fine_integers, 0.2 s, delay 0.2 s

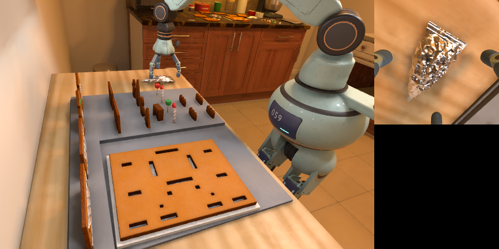R 394 -460 52, 0 -1 -100, -1 100 -1, 127, tips 0 -72 147, 62 36 147, -62 36 147. Base. Camera 706 514 447, -36 -75 -55, -92 37 10
39432,-46009,5188,-205,31372,-95,12714,0,-7180,14694,6196,3561,14711,-6193,3562,14712,0,0,0

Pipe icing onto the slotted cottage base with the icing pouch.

39391,-45973,1941,-540,31376,-84,10060,0,-6214,14649,4726,2695,14666,-4724,2695,14667,-7,-1,0
